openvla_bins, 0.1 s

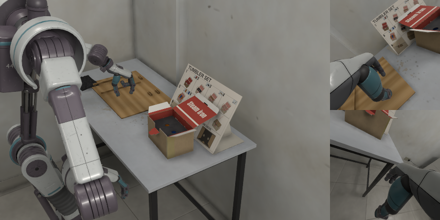R -238 359 1809, 1 85 52, 100 -6 8, 97, tips 22 -1 153, 30 117 154, 6 117 154. L -215 -96 2238, 2 86 51, -95 18 -27, 30, tips 21 -23 154, 22 -93 155, 9 -54 93. Base. Camera 1926, -1 -86 -52

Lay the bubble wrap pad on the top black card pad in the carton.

128 128 128 128 128 128 209 128 128 128 128 128 128 128 128 128 118 125 139 128 117 120 64 128 128 128 128 128 128 128 128 128 128 128 128
